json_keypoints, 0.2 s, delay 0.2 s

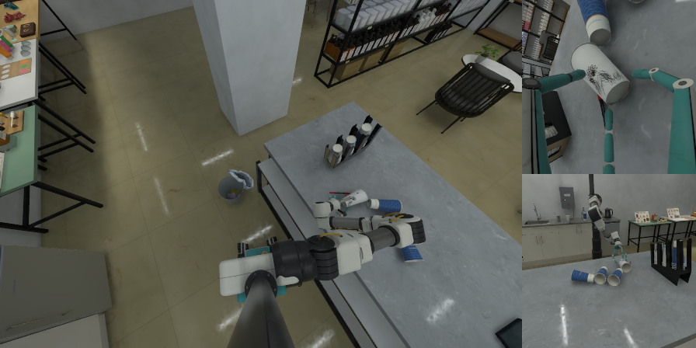R 295 -611 952, 19 -82 -54, -12 53 -84, 89, tips 0 -51 200, 45 25 199, -44 25 199. Base. Head -9 63. Camera 34 -21 2037, 45 -6 -89, -15 -99 -1
{"arm": {"points": [271.8, -512.5, 1016.6, 301.5, -639.6, 997.7, 288.1, -581.9, 905.6], "thumb": [0.0, -51.4, 199.6], "index": [44.5, 25.5, 199.5], "middle": [-44.0, 25.4, 199.2]}, "base": [0.0, 0.0, 0.000], "head": [-0.152, 1.100]}

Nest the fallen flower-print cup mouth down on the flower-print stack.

{"arm": {"points": [274.7, -528.2, 1006.8, 303.1, -648.7, 977.1, 292.7, -603.8, 906.0], "thumb": [0.0, -37.3, 199.6], "index": [32.9, 18.7, 199.5], "middle": [-32.3, 18.4, 199.3]}, "base": [0.0, -0.1, 0.000], "head": [-0.152, 1.098]}
